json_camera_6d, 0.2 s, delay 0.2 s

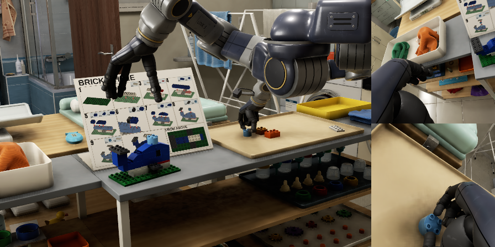R 229 33 1724, 4 97 23, -36 -20 91, 15, tips 17 25 106, 18 67 107, 6 44 73, -10 41 65, -21 39 59. L -108 -64 1039, 3 97 25, 82 12 -57, 96, tips 15 12 123, 21 -106 124, 4 -106 125, -13 -107 122, -28 -104 102. Base. Camera 487, -3 -97 -25
{"right": {"position": [0.229, 0.033, 1.724], "rotation": [-0.931, 0.119, -0.345, -0.363, -0.203, 0.909], "gripper": 0.015, "thumb": [0.017, 0.025, 0.106], "index": [0.018, 0.067, 0.107], "middle": [0.006, 0.044, 0.073], "ring": [-0.010, 0.041, 0.065], "little": [-0.021, 0.039, 0.059]}, "left": {"position": [-0.108, -0.064, 1.039], "rotation": [0.577, -0.218, 0.787, 0.816, 0.119, -0.566], "gripper": 0.096, "thumb": [0.015, 0.012, 0.123], "index": [0.021, -0.106, 0.124], "middle": [0.004, -0.106, 0.125], "ring": [-0.013, -0.107, 0.122], "little": [-0.028, -0.104, 0.102]}, "base": [0.000, 0.000, 0.000]}

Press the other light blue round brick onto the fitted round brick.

{"right": {"position": [0.229, 0.033, 1.724], "rotation": [-0.931, 0.119, -0.345, -0.363, -0.202, 0.909], "gripper": 0.000, "thumb": [0.018, 0.038, 0.102], "index": [0.020, 0.054, 0.102], "middle": [0.006, 0.044, 0.069], "ring": [-0.010, 0.041, 0.061], "little": [-0.020, 0.040, 0.054]}, "left": {"position": [-0.107, -0.064, 1.039], "rotation": [0.577, -0.220, 0.786, 0.816, 0.119, -0.566], "gripper": 0.096, "thumb": [0.015, 0.012, 0.123], "index": [0.021, -0.106, 0.124], "middle": [0.004, -0.106, 0.125], "ring": [-0.013, -0.107, 0.122], "little": [-0.028, -0.104, 0.102]}, "base": [0.000, 0.000, 0.000]}
